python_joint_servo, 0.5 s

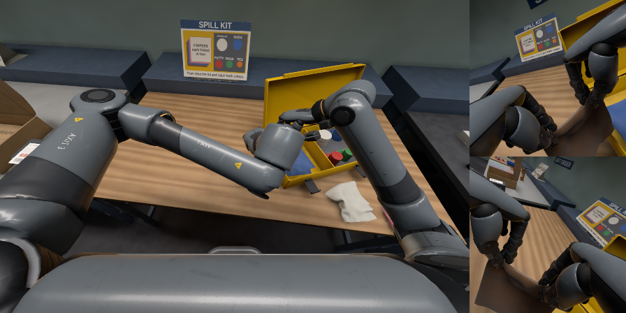R joints 14 46 -7 131 69 -86 9, 477 -163 253, -14 16 -98, 74 67 0, 0, tips 17 37 124, 24 54 126, 6 55 124, -14 42 57. L joints 80 29 -83 129 46 -107 141, 424 -87 251, 10 -18 -98, -90 -43 -2, 0, tips 16 -36 125, 24 -52 125, 6 -52 125, -14 -43 56. Torso joints 716. Base. Head 0 55. Camera 122 0 659, 57 0 -82, 0 -100 0
right.servo_j([0.251, 0.804, -0.127, 2.292, 1.206, -1.494, 0.160])
right.gripper.move(0.000)
right.move_thumb(0.017, 0.037, 0.124)
right.move_index(0.024, 0.054, 0.126)
right.move_middle(0.006, 0.055, 0.124)
right.move_ring(-0.014, 0.042, 0.057)
left.servo_j([1.401, 0.514, -1.442, 2.249, 0.796, -1.867, 2.461])
left.gripper.move(0.000)
left.move_thumb(0.016, -0.036, 0.125)
left.move_index(0.024, -0.052, 0.125)
left.move_middle(0.006, -0.052, 0.125)
left.move_ring(-0.014, -0.043, 0.056)
torso.move(0.716)
base.move(0.000, 0.000, 0.000)
head.move(0.001, 0.961)

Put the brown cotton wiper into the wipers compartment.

right.servo_j([0.035, 0.862, 0.142, 2.335, 1.283, -1.529, 0.109])
right.move_thumb(0.019, 0.056, 0.117)
right.move_index(0.023, 0.040, 0.121)
right.move_middle(0.006, 0.049, 0.121)
right.move_ring(-0.013, 0.042, 0.057)
left.servo_j([1.473, 0.311, -1.439, 2.070, 0.821, -1.791, 2.388])
left.move_thumb(0.019, -0.058, 0.117)
left.move_index(0.023, -0.039, 0.120)
left.move_middle(0.006, -0.043, 0.120)
left.move_ring(-0.013, -0.042, 0.056)
